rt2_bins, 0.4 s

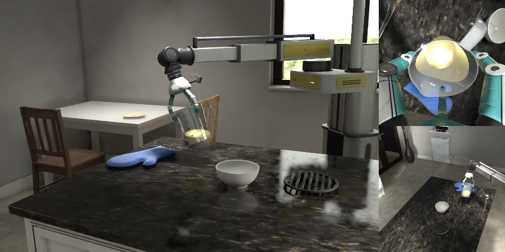R 818 232 202, -25 28 -93, 68 73 3, 109, tips 0 -62 147, 57 34 147, -50 31 147. Camera 1269 1739 509, -28 -93 -23, -96 29 -3

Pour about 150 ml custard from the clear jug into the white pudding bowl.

0 107 192 137 144 143 131 86 128 128 128 128 128 128 128 128 128
